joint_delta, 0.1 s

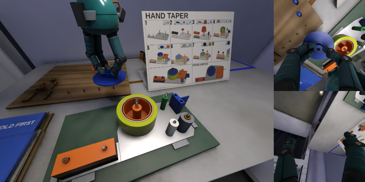R joints 96 86 -66 141 93 -91 8, 344 -250 275, 32 -12 -94, 35 94 -1, 126, tips 0 -75 146, 12 74 147, -12 74 147. L joints 70 70 -61 127 -94 88 -23, 350 212 138, 1 -1 -100, -9 -100 1, 16, tips 0 16 146, 12 -16 147, -12 -17 146. Torso joints 488. Base. Head 28 40. Camera 183 40 255, 68 36 -64, 47 -88 0

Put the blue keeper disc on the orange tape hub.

R500501500500500500500500 L539416495520504535605486t500487495i500510497m500510496 B500500500 E500500
